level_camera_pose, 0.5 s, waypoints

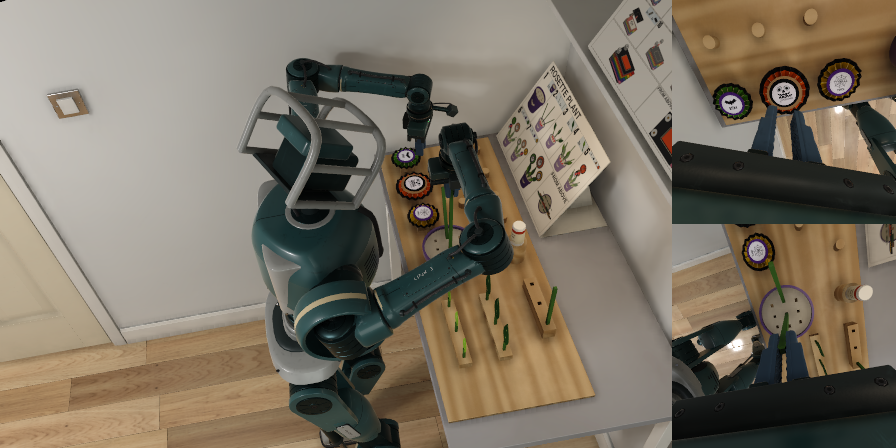R 142 1287 1161, -1 99 17, 100 0 9, 7. L 88 1408 1441, 0 100 0, -29 0 -96, 18. Base. Camera 1609, -8 76 64, 99 10 0
R536822540499599517600500509007 L522852610500600500471500404018 B500500500

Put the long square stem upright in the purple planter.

R536825540499599517600500509000
